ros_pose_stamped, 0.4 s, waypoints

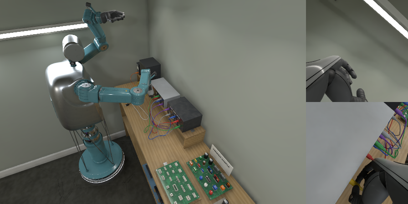R 545 -172 942, 20 54 -82, -20 -80 -57, 0, tips 18 36 105, 19 56 107, 7 45 63. L 389 -146 1545, 15 -97 -17, -98 -13 -13, 18, tips 17 -24 107, 17 -70 108, 7 -43 74. Base. Camera -25 -1127 1743, 42 66 -62, 83 -56 -4
right_pose: {position: {x: 0.5447, y: -0.1723, z: 0.9423}, orientation: {x: -0.946, y: 0.124, z: -0.066, w: 0.293}}
right_gripper: {position: 0.0000}
right_thumb: {thumb_x: 0.0176, thumb_y: 0.0360, thumb_z: 0.1051}
right_index: {index_x: 0.0191, index_y: 0.0555, index_z: 0.1074}
right_middle: {middle_x: 0.0068, middle_y: 0.0446, middle_z: 0.0632}
left_pose: {position: {x: 0.3886, y: -0.1464, z: 1.5452}, orientation: {x: 0.548, y: -0.536, z: 0.515, w: 0.384}}
left_gripper: {position: 0.0179}
left_thumb: {thumb_x: 0.0170, thumb_y: -0.0239, thumb_z: 0.1067}
left_index: {index_x: 0.0169, index_y: -0.0700, index_z: 0.1076}
left_middle: {middle_x: 0.0065, middle_y: -0.0435, middle_z: 0.0741}
base: {forward: 0.0000, left: 0.0000, turn_left: 0.000}

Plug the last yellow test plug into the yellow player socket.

right_pose: {position: {x: 0.5496, y: -0.1724, z: 0.9424}, orientation: {x: -0.946, y: 0.123, z: -0.067, w: 0.293}}
right_gripper: {position: 0.0002}
right_thumb: {thumb_x: 0.0204, thumb_y: 0.0531, thumb_z: 0.0960}
right_index: {index_x: 0.0227, index_y: 0.0375, index_z: 0.0935}
right_middle: {middle_x: 0.0068, middle_y: 0.0447, middle_z: 0.0631}
left_pose: {position: {x: 0.3888, y: -0.1463, z: 1.5451}, orientation: {x: 0.548, y: -0.536, z: 0.515, w: 0.384}}
left_thumb: {thumb_x: 0.0169, thumb_y: -0.0238, thumb_z: 0.1067}
left_index: {index_x: 0.0168, index_y: -0.0703, index_z: 0.1076}
left_middle: {middle_x: 0.0066, middle_y: -0.0439, middle_z: 0.0736}
